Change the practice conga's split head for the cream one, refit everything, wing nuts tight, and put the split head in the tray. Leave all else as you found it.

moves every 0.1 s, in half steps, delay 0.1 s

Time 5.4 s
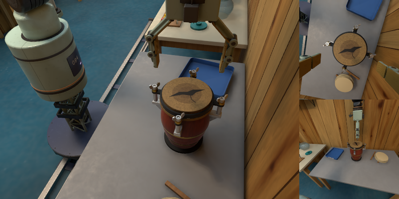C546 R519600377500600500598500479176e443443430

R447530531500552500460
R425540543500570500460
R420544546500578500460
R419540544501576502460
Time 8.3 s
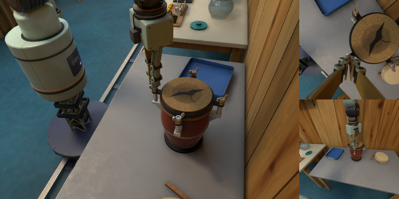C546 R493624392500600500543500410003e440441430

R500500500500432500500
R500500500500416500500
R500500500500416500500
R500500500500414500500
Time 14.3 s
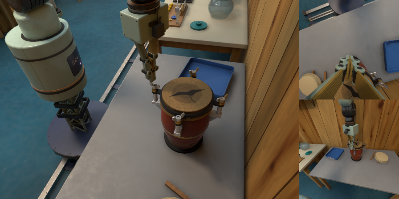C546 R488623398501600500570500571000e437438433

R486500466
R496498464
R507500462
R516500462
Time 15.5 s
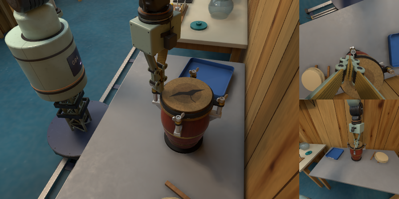C546 R498623385499600500570500571000e443444427

R514500534
R505500537
R494498539
R484498538
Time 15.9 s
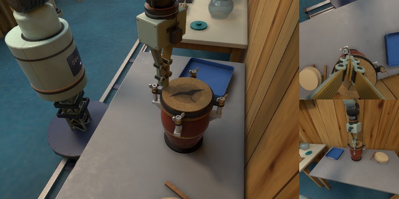C546 R501623392500600499570501571000e444442432

R475500532
R468502528
R465502520
R461500510
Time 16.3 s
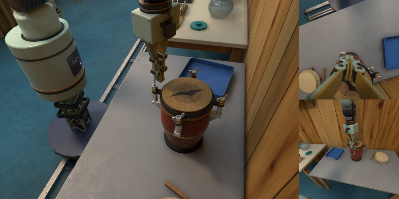C546 R496623398500600499570500571000e441439435

R462498500
R463500490
R469500482
R476500473
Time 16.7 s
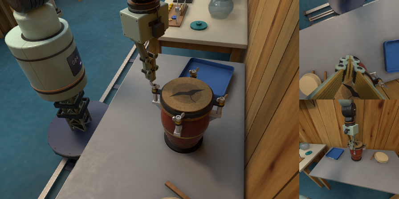C546 R488623398501600500570500571000e437438433

R486498466
R497500462
R507502462
R514500463
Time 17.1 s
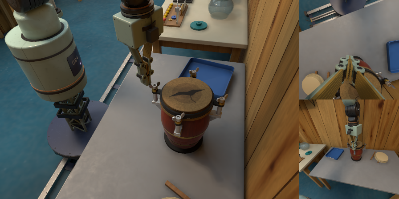C546 R486623391500600501570499571000e436439429

R524500466
R531500471
R536502482
R539500490
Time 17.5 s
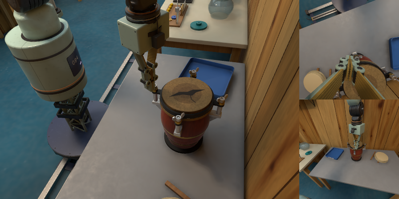C546 R491623385500600501570500571000e439442426

R538500500
R537500510
R531500518
R524500527
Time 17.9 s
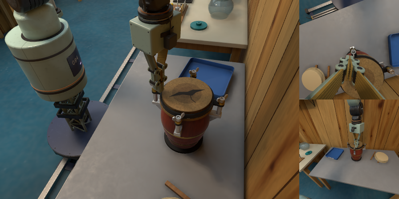C546 R498623385499600500570500571000e443444427

R514500534
R505498537
R493498538
R483500537
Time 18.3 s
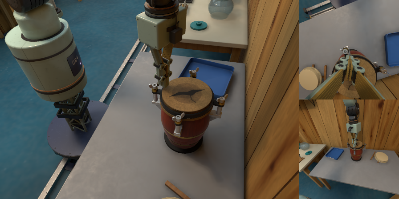C546 R501623392500600499570501571000e443442432

R481500526
R488502515
hold
hold
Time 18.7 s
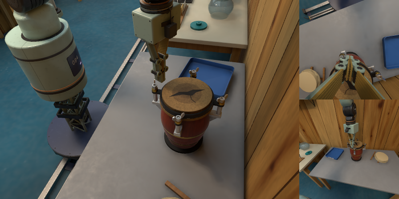C546 R498623397500600499570500571000e442441434

hold
R486500509
R473500517
R463498516
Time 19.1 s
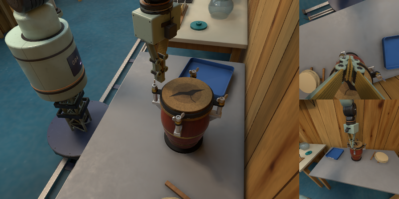C546 R497623398500600500570500571000e441440434

R462500507
R464500495
R465500486
R473500477
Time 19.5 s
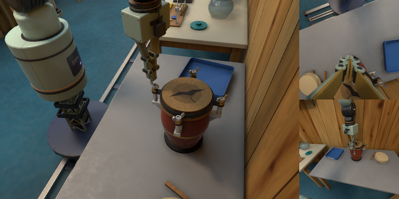C546 R489623398501600500570500571000e437438434

R479500471
R491500463
R500500462
R513500464
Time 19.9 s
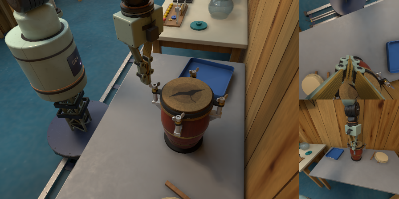C546 R486622391500600501570499571000e435438430

R520498468
R518486479
R509476492498506501500
R506476506500530500500
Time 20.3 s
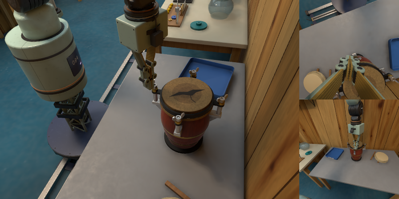C546 R489620387500600501571500570000e435439428

R510488512500556500540
R514496515500568500500
R515494516499572498500
R515494516499572498500
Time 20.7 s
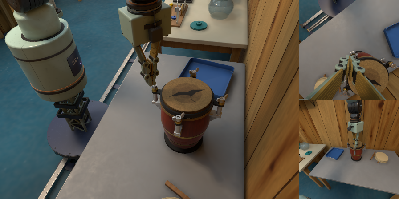C546 R491618389500600501592500539011e435438431

R514494515500568500500
R508496509500544500500
R504498502
hold
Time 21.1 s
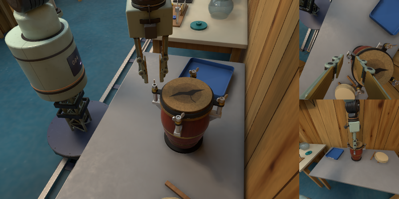C546 R493617392500600500600500500040e436438433

hold
R500514500502498499500
R502528499500496500500
R502532499
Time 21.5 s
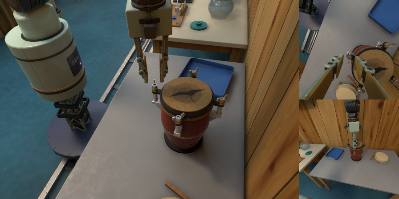C546 R493620391500600500600500502040e437439431

R501522502500498500500
hold
R500502500
hold
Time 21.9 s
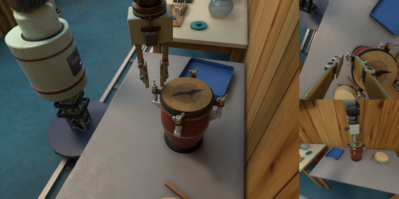C546 R493623391500600500600500503040e439440430

R498500501500500500460
hold
R500500500
hold
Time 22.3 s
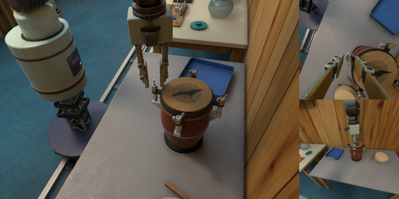C546 R493623392500600500600500502028e439440430

hold
hold
hold
hold
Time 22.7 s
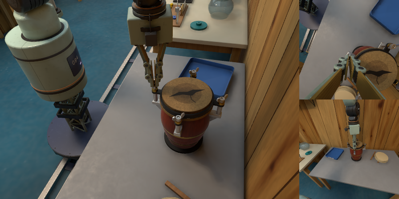C546 R493623391500600500600500502003e439440430

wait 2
R500500500500466500500
R500500500500430500500
R500498500500414500500
R500498500500414500500
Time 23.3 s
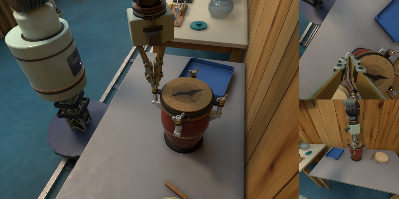C546 R493623391500600500594500534003e439440430

R500498500500414500500
R500498500500414500500
R500496500500414500500
R500496500500414500500
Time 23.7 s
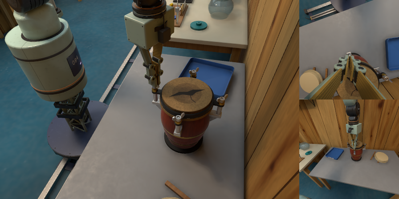C546 R493623391500600500550500586003e439441430

R500496500500414500500
R500496500500414500500
R500494500500414500500
R500494500500414500500
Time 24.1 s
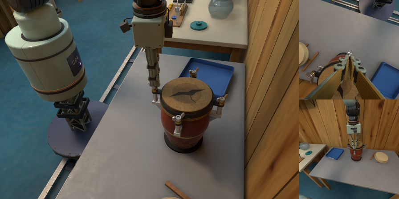C546 R493623392500600500490499600003e439441430

R500494500500412500500
R500494500500414500500
R500494500500436500500
R500494500500468500500
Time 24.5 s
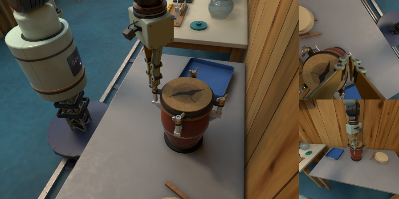C546 R493622392500600500441499581003e439440430

R500498500
hold
hold
R500488500
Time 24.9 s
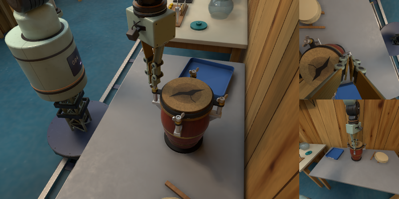C546 R493622392500600500435499576003e439440431

R500466500
R483448511500508500500
R458446524500518500500
R430464542500530500500
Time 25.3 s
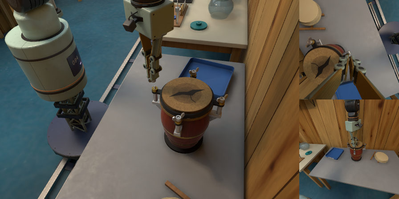C546 R490613394500600500440500580003e432434436

R404492558501536502500
R401538560501540502500
R416578551502542503500
R441612535503542505500
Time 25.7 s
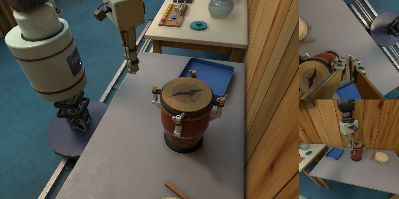C546 R470622406501600499468501595003e425430439

R463628521503540505500
R477632512501540502500
R485626510500538500500
R486620509499532498500
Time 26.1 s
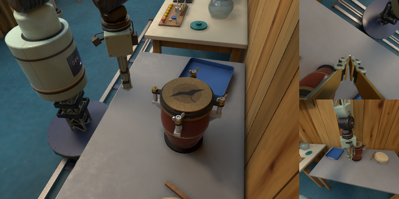C546 R465645408499600501493499600003e444446424

R488618507499522498500
R486616509499516498500
R488612507499522498500
R492606505499528498500
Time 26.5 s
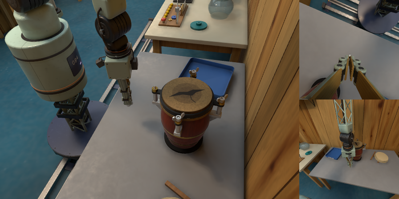C546 R463670410500600500509500600003e462467410

R495590503500524500500
R498572501500514500500
R500550500
R500532500499502498500
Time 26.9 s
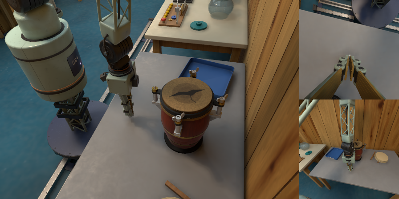C546 R462686410499600501521499598003e472484402

R500516500
hold
hold
R500502500501500502518
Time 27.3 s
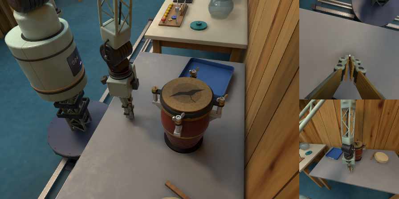C546 R462688410500600500521500598003e473486401

hold
hold
hold
hold
